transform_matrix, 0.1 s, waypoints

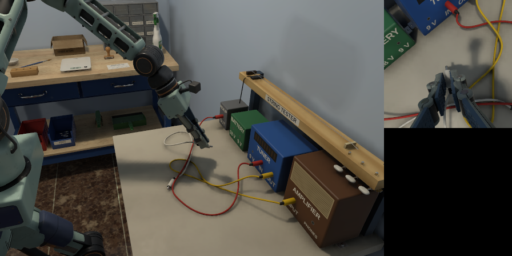R 555 57 900, 48 -23 -85, -45 -89 -1, 11. Camera 302 -615 1390, 26 81 -53, 95 -31 1
matrix: 0.756 -0.449 0.476 0.555 -0.384 -0.893 -0.232 0.057 0.529 -0.007 -0.848 0.900; gripper: 0.011

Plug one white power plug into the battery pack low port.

matrix: 0.810 -0.295 0.507 0.577 -0.254 -0.955 -0.150 0.068 0.529 -0.007 -0.848 0.901; gripper: 0.000
